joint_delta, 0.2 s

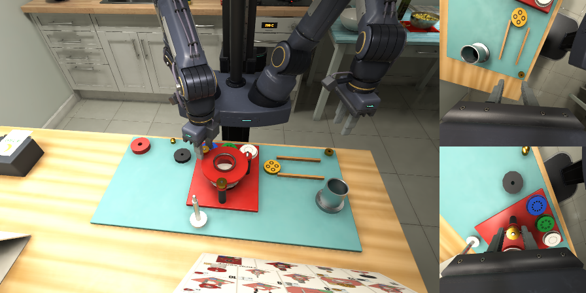R joints -40 36 -20 95 -8 58 141, 452 -56 974, 0 -1 -100, -91 42 0, 37. L joints 27 6 22 104 -24 70 -74, 386 318 1043, 0 0 -100, -97 -24 0, 37. Torso joints 513. Base. Camera 912 59 1495, -67 -10 -73, -12 99 -3

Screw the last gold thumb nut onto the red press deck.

R498498500501500501501500 L500501499500500499504500 B500500500
